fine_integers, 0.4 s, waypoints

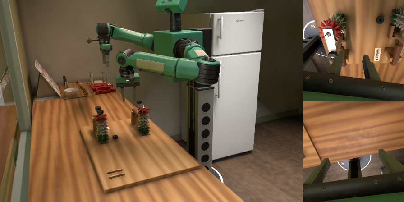R 494 -86 310, 0 0 -100, 0 -100 0, 110. L 470 369 201, -5 -17 -98, 98 -20 -2, 42. Base. Camera 768 1620 580, -30 -91 -30, -94 33 -4
49360,-8624,31032,31400,-3,-31,11000,46973,36873,20058,23502,19159,-2284,4197,0,0,0

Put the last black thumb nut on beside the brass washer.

49363,-8640,30996,31388,-4,-31,11000,50413,38054,18390,14709,25012,-2092,4197,-2,-1,-3
